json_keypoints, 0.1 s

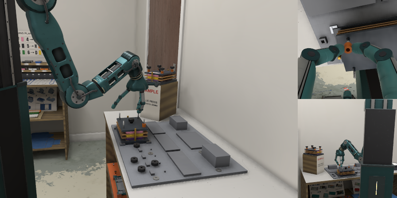R 341 315 116, -1 3 -100, -27 -96 -3, 76, tips 0 -14 153, 15 8 154, -94 54 139. Base. Camera 567 -718 425, -16 96 -24, 98 17 3
{"arm": {"points": [341.9, 311.4, 236.0, 354.1, 361.6, 117.5, 328.2, 268.9, 114.7], "thumb": [0.0, -14.3, 152.7], "index": [14.6, 8.4, 153.7], "middle": [-93.7, 54.1, 139.1]}, "base": [0.0, 0.0, 0.000]}

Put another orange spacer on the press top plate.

{"arm": {"points": [342.0, 311.0, 234.3, 352.1, 354.0, 115.5, 330.2, 275.6, 113.2], "thumb": [0.0, -11.7, 151.7], "index": [11.0, 6.2, 152.1], "middle": [-94.0, 54.1, 138.9]}}
